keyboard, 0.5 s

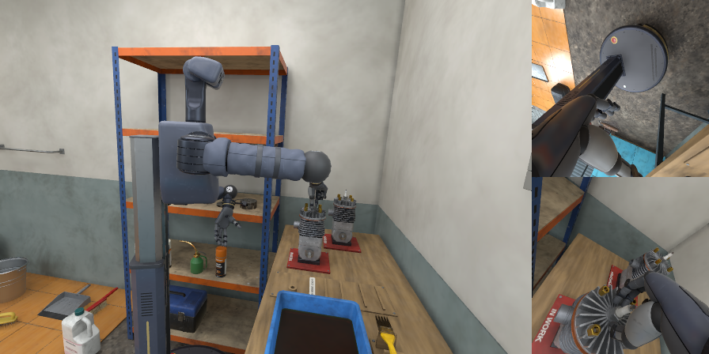R 231 329 1131, 0 100 1, 38 -1 92, 27, tips 14 26 124, 24 68 125, 6 68 125, -10 40 64, -22 40 56. L -133 483 1113, 42 40 -81, 60 -80 -9, 96, tips 15 12 123, 21 -106 124, 4 -106 125, -13 -107 122, -28 -104 102. Base. Camera 602, 1 18 98, 100 -5 0

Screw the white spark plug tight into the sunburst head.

R> d1 w1 q42 l1 thumb 1 -1 1 ring 0 -1 2 little 1 -1 3
